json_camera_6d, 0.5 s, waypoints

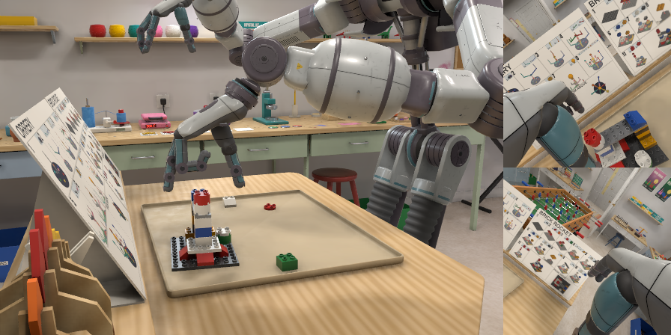R -247 -360 1434, 1 97 22, -90 10 -42, 119, tips 21 -14 152, 30 130 154, 6 130 155. L -94 26 920, 0 98 22, 98 -4 19, 81, tips 21 13 152, 21 -124 154, 9 -55 93. Camera 390, -1 -98 -22
{"right": {"position": [-0.247, -0.360, 1.434], "rotation": [0.432, 0.198, -0.880, -0.902, 0.102, -0.420], "gripper": 0.119, "thumb": [0.021, -0.014, 0.152], "index": [0.030, 0.130, 0.154], "middle": [0.006, 0.130, 0.155]}, "left": {"position": [-0.094, 0.026, 0.920], "rotation": [-0.193, -0.215, 0.957, 0.981, -0.044, 0.188], "gripper": 0.081, "thumb": [0.021, 0.013, 0.152], "index": [0.021, -0.124, 0.154], "middle": [0.009, -0.055, 0.093]}}

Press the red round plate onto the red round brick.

{"right": {"position": [-0.247, -0.360, 1.434], "rotation": [0.432, 0.198, -0.880, -0.902, 0.102, -0.420], "gripper": 0.119, "thumb": [0.021, -0.014, 0.152], "index": [0.030, 0.130, 0.154], "middle": [0.006, 0.130, 0.155]}, "left": {"position": [-0.066, 0.014, 0.980], "rotation": [-0.075, -0.220, 0.973, 0.997, -0.018, 0.073], "gripper": 0.054, "thumb": [0.021, -0.006, 0.153], "index": [0.021, -0.103, 0.152], "middle": [0.009, -0.054, 0.092]}}
